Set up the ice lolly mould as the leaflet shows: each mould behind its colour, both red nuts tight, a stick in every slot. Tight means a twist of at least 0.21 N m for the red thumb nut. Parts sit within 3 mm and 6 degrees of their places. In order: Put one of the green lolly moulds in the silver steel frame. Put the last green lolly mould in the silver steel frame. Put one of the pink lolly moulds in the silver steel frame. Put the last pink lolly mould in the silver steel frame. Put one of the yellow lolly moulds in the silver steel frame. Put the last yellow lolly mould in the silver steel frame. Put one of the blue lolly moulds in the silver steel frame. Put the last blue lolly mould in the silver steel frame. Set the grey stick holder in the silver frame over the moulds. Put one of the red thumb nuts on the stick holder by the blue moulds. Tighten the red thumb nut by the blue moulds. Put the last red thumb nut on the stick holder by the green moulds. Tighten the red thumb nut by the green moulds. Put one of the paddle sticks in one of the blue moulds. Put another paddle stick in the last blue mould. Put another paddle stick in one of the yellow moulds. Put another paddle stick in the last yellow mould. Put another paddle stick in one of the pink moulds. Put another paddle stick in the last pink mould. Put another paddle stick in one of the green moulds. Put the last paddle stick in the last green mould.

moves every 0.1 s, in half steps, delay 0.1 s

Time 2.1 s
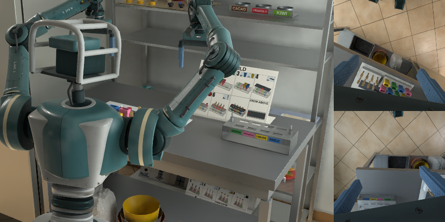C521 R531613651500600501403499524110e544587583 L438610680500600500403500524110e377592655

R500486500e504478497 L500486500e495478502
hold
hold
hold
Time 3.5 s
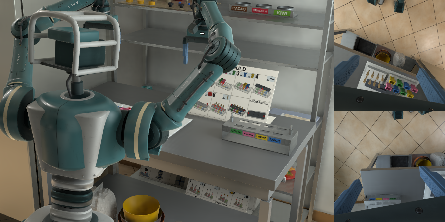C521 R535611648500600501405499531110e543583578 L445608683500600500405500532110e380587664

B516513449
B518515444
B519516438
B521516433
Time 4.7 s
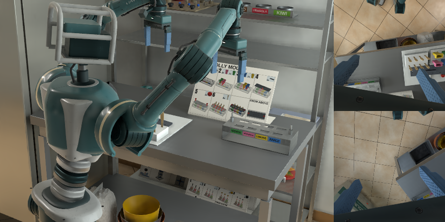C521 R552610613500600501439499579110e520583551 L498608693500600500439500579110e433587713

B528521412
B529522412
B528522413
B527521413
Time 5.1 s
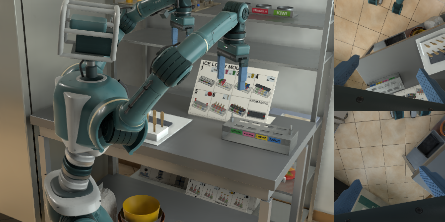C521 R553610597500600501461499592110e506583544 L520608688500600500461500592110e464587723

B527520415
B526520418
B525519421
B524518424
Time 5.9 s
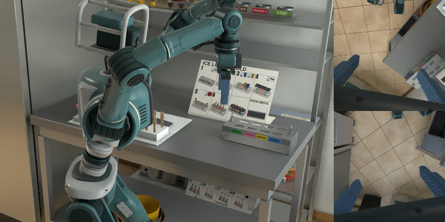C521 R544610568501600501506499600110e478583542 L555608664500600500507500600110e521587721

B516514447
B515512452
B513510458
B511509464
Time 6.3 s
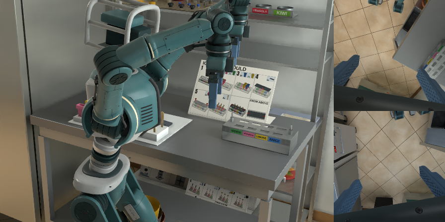C521 R537610560501600501522499598110e469583544 L564608652500600500522500597110e539587714

B509508471
B507506477
B505504484
B502502491
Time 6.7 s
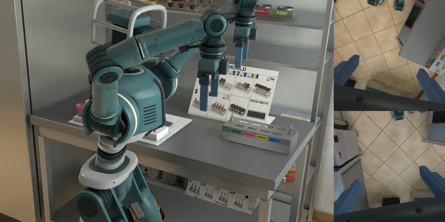C521 R533610555501600500531499595110e463583547 L569608645500600500532500595110e550587708

hold
hold
hold
hold
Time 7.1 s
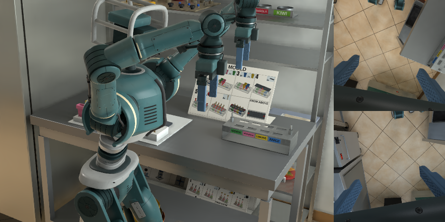C521 R532610554501600500532499595110e462583547 L569608644500600500532500595110e551587708

L500498496492502503460e495496509
L497496489484506505460e493496519
L496492482471510508460e502504528
L494486477461514509460
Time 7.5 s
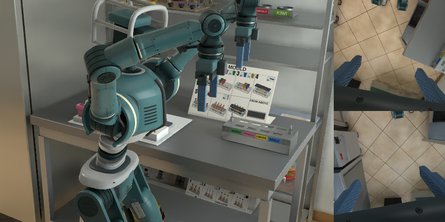C521 R532610554501600500532499595110e462583547 L569608643498600494534506594097e550587710

L490476472448516514460
L485466472440518516464
L481454477437518517500
L476446481437518517500
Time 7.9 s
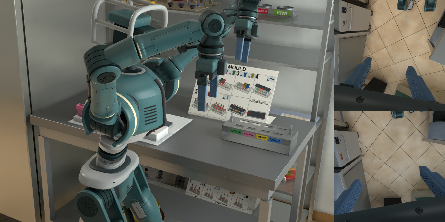C521 R532610554501600500532499595110e462583547 L567603637487591461542540581061e554592719

L473438486436518519500
L471434496436518519500
L465428507437518522500
L462424517439518523500
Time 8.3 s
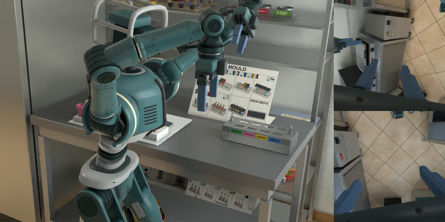C521 R532610554501600501532499595110e462583547 L561590634470562428543576548043e558603729

L459422526440520525500e511556539
L456424538440522525500e507556539
L451426551442526526500
L448430566444528530500
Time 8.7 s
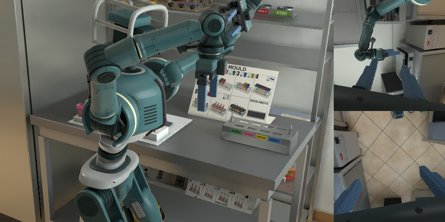C521 R532610554501600500532499595110e462583547 L553574640451520415532595504043e560614738

L447436581448532532500
L446444596450536531500
L445454611456540529500e499568524
L445466625459544526500e499574520
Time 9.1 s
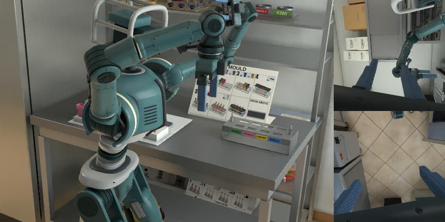C521 R532610554501600500532499595110e462583547 L542560656434477428507593463043e562629743

Re500500500 L444480631466546523500e503584504
L445496634471544517500e507590486
L446510632478544509500e503580486
L443518633481542502500e492566503
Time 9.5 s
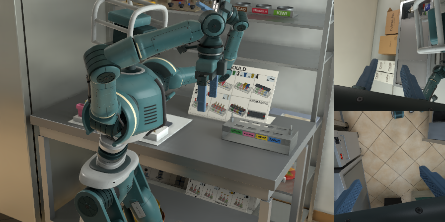C521 R532611554501600500532499595110e462583547 L530556683424450459478580444043e562646745

L440532626487540495500e483552516
L437540623489536490500e478544520
L435546617493534483500e476536521
L433556614497532476500e473532522
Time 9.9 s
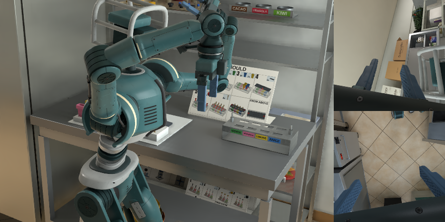C521 R532610554501600500532499595110e463583547 L518561709416447486463574443043e558657749

L429564608499526470500
L427570602504522466500
L427576595508518463500
L427582590509516460500
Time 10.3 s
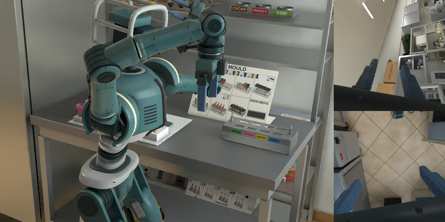C521 R532610554501600500532499595110e462582547 L503573732407464503467580450043e552664753

L427588586514510455500e489518503
L427592582517506453500e486512509
L427596577519500449500
L430598572521496450500
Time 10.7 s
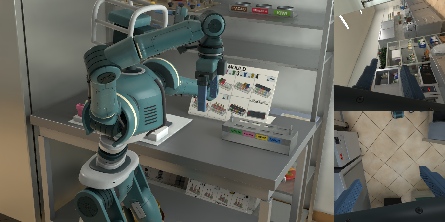C521 R532610554501600501532499595110e462583547 L488590750401491508489591460043e549669755

L431602568524490449500
L434604567525484447500
L435604566527478447500e491472522
L435606561527474447500e484466530
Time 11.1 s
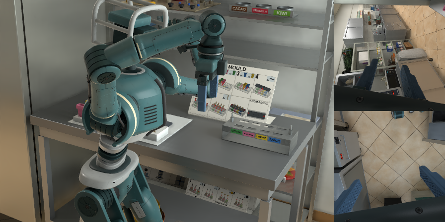C521 R532610554501600501532499595110e462583547 L471612766405530501529593479043e548666757

L437604557528470449500
L439604557527466451500
L439606557527462451500
L438606556525460452500
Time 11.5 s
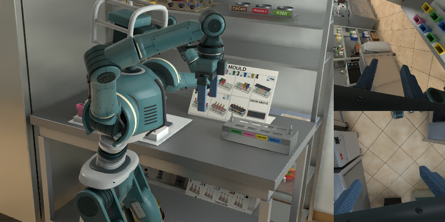C521 R532610554501600501532499595110e462583547 L459631776419558492558582503043e544659763

L438604556525458452500
L439604554524454454500
L439604554525452456500
L440604555525452456500
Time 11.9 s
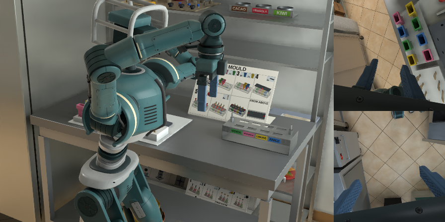C521 R532610554501600501532499595110e462583547 L445652788446583484575555537043e533647773

L442602556524454458500
L443598554523454460500
L450588549522458466500
L458574543521462472500
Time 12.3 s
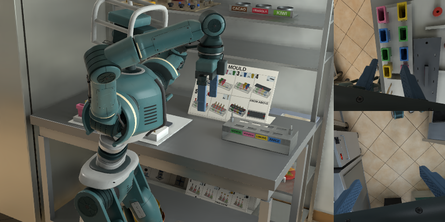C521 R532610554501600501532499595110e462583547 L432673799478597487569524568043e512639781

L467558537518470478500
L474546529515476483500
L484532519510482489500
L490520511505490494500
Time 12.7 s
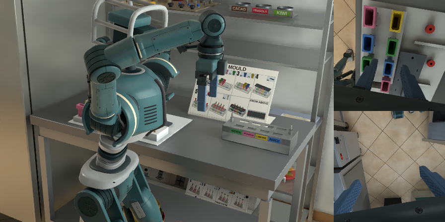C521 R532610554501600501532499595110e462583547 L424686807497600498554504584043e496638782

L497510505502496496500
hold
hold
hold
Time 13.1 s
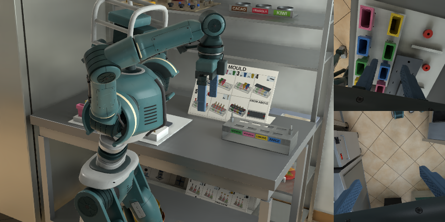C521 R532610554501600500532499595110e462583547 L422689808500600500549500587043e493638782

L500516500
L498536499
L498560499499498502500
L499574497
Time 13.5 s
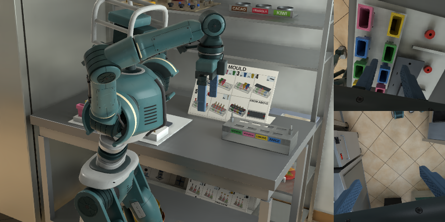C521 R532610554501600500532499595110e462583547 L422694808500600500549500587043e493639782

L499576497501498503500
L498568499
L500548500
L500530500
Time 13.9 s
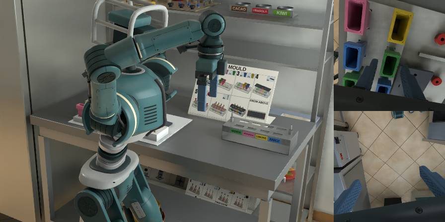C521 R532610554501600500532499595110e462583547 L422709808499600500548500588043e492642782

L500514500
hold
hold
L500500500500500500479
hold
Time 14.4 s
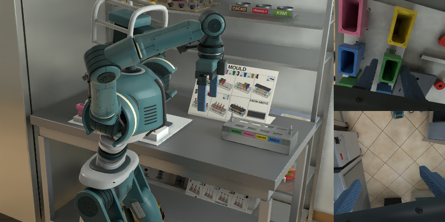C521 R532610554501600500532499595110e462583547 L422711808499600500548501588043e492643782

hold
hold
hold
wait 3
L500484500
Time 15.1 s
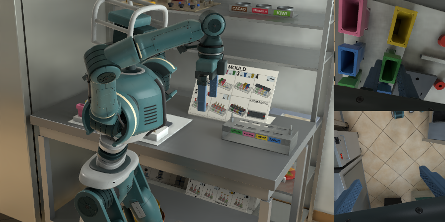C521 R532610554501600500532499595110e462583547 L422711808499600500548501588029e492643782

L500464500
L500432500
L503406499
L510392498
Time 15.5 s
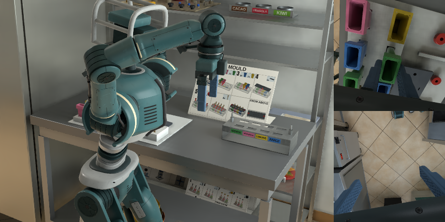C521 R532610554501600500532499595110e462583547 L422704808498600500548501588029e493642782

L525398495
L557422489
L586450481
L604478477
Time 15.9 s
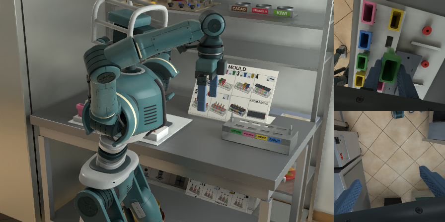C521 R532610554501600500532499595110e462583547 L428684807498600500548500588029e499638782

L609494475
L612500474
L610500473
L610500473e592538457
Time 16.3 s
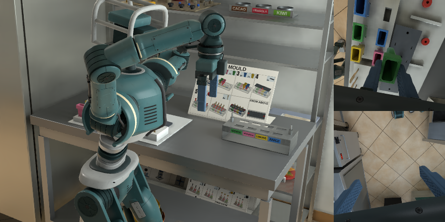C521 R532610554501600500532499595110e462583547 L450681802498600501548500588029e521642778

L612502474e585538453
L610504473e587524444
L612502474e593496433
L612500474499500497500e590478425
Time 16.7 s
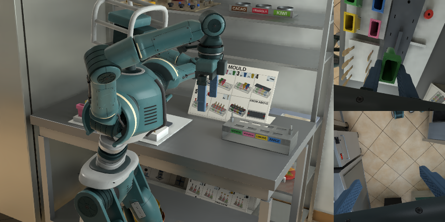C521 R532610554501600500532499595110e463583547 L473681797498600500548500588029e540649768

L612500474e585460418
Re500500500 L610500473498500499500e580448406
L610500473e569446401
L610498473e559464398
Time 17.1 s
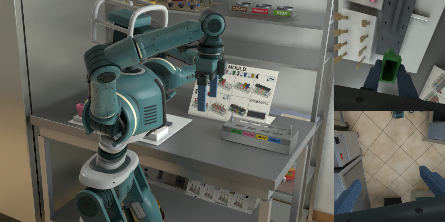C521 R532610554501600500532499595110e462583547 L497681791499600500548500588029e558642751

L609498475e546474402
L609500475e536474404
L609500475
L609500475
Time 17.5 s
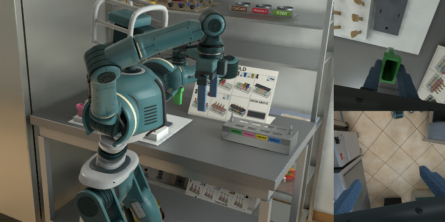C521 R532610554501600500532499595110e462583547 L520681786499600500548500588029e569635729

L609500475
L609500475
L609500475
L609498475
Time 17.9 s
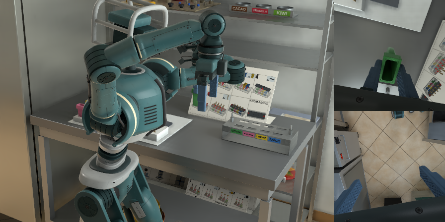C521 R532610554501600500532499595110e462583547 L543681781499600501548500588029e573636712

L610498473
L609500475
L609500475
L608500474
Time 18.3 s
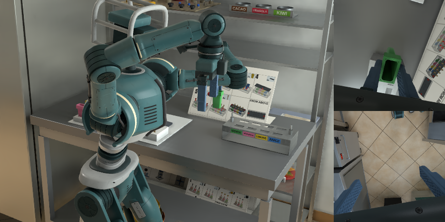C521 R532610554501600500532499595110e462583547 L566681775499600501548500588029e573637701

L605500475
L592500478
L575500485
L550504490
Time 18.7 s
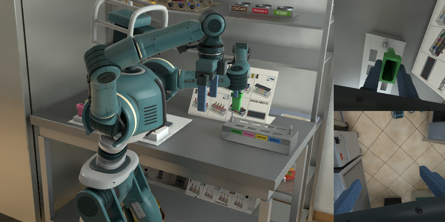C521 R532610554501600500532499595110e462583547 L588681770499600501548500588029e573637697

L528506494
L513506497
hold
L499500502498500499500
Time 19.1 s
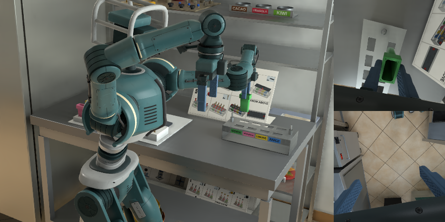C521 R532610554501600500532499595110e462583547 L596682768500600501548500588029e573637697

hold
hold
L502514501
L503530504
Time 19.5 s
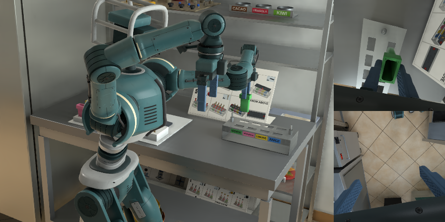C521 R532610554501600500532499595110e462583547 L595682769500600500548500588029e573637698

L504556505
L503574504502500501500
L501584503
L502584501
